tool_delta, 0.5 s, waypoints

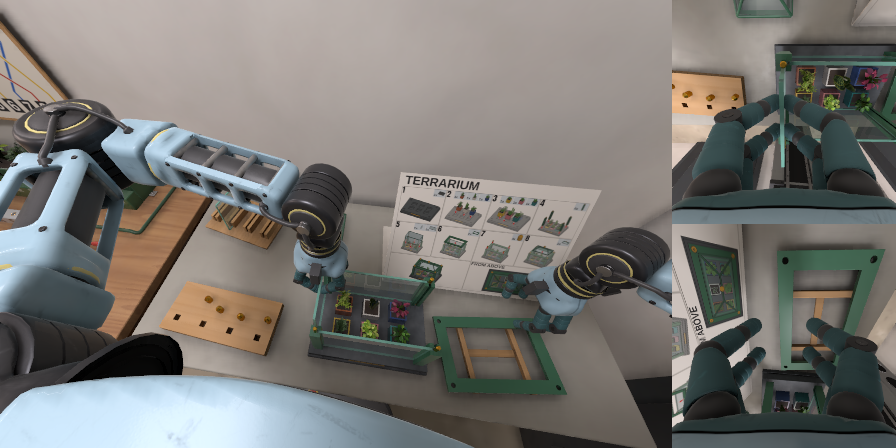R 391 515 165, 0 100 1, -2 1 -100, 46, tips 19 -31 131, 19 31 131, -19 30 131, -19 -30 131. L -26 432 193, -2 100 1, 99 2 -16, 0, tips 19 4 130, 19 -9 130, -19 -8 130, -19 5 130. Base. Head 15 53. Camera 635, 0 80 60, 100 0 0

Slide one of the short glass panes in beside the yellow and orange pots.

R500500500500500500499t500500500i500500500m500500500r500500500 L499501556500500500500t500476484i500539468m500539467r500462468 B500500500
